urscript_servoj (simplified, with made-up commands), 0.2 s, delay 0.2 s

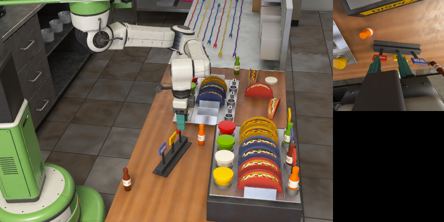R joints -32 73 90 120 -76 -99 -75, 638 -171 969, 0 0 -100, -22 -98 0, 45. Torso joints 459. Base. Camera 595 -1459 1917, -1 82 -57, 100 -2 -4
servoj([-0.5535, 1.2800, 1.5666, 2.1021, -1.3199, -1.7251, -1.3113])
rq_move(132)
set_torso([0.459])
set_base([0.000, 0.000, 0.0000])

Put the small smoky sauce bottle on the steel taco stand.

servoj([-0.2290, 1.2993, 1.5859, 2.1289, -1.3333, -1.7023, -1.6688])
set_base([0.000, 0.000, -0.0003])
